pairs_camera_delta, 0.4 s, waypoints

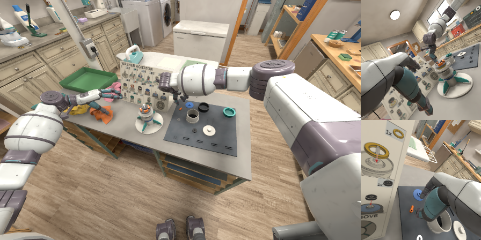R 4 -134 868, 0 61 79, 77 -51 39, 20, tips 22 30 153, 23 87 155, 9 54 93. L -413 -95 737, 52 27 81, -70 67 23, 119, tips 21 14 152, 30 -130 154, 6 -130 154. Base. Head -6 52. Camera 700, 0 -61 -79

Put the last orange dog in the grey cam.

R: position x=+0 y=+42 z=+51 rotation rx=-0.1 ry=-4.0 rz=-5.0 grip=-1 thumb thumb_x=+0 thumb_y=+1 thumb_z=+0 index index_x=+0 index_y=+0 index_z=+0 middle middle_x=+0 middle_y=+0 middle_z=+0 | L: position x=+0 y=+0 z=+0 thumb thumb_x=+0 thumb_y=+0 thumb_z=+0 index index_x=+0 index_y=+0 index_z=+0 middle middle_x=+0 middle_y=+0 middle_z=+0 | base forward=+0 left=+0 turn_left=+0.0
